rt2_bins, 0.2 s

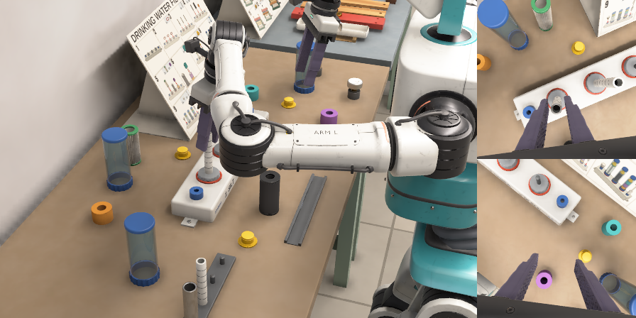R 402 -305 999, 18 11 -98, 51 -86 0, 67. L 524 59 996, 20 -5 -98, -25 -97 0, 30. Base. Camera 51 1238 1807, 27 -78 -56, -95 -32 0

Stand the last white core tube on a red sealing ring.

0 128 128 128 128 128 128 121 128 128 148 128 128 128 196 128 128 128
